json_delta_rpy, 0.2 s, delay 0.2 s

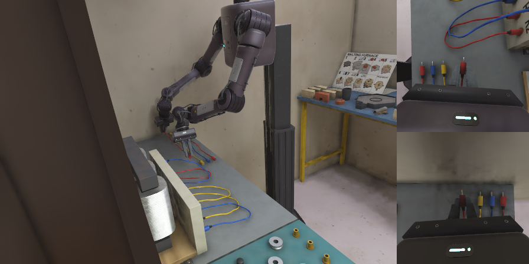R 518 -313 875, 19 -46 -87, -92 -39 0, 13. L 397 113 890, -7 49 -87, 99 15 0, 13. Base. Camera 443 1280 1485, -8 -92 -38, -98 14 -12

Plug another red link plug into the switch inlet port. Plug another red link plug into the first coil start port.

{"right": {"position": {"x": -0.3, "y": 21.0, "z": 25.5}, "rotation": {"roll": -0.3, "pitch": 0.1, "yaw": 5.0}, "grip": 0.00}, "left": {"position": {"x": 7.2, "y": 8.4, "z": 17.9}, "rotation": {"roll": -0.1, "pitch": 0.0, "yaw": -7.9}, "grip": 0.00}}
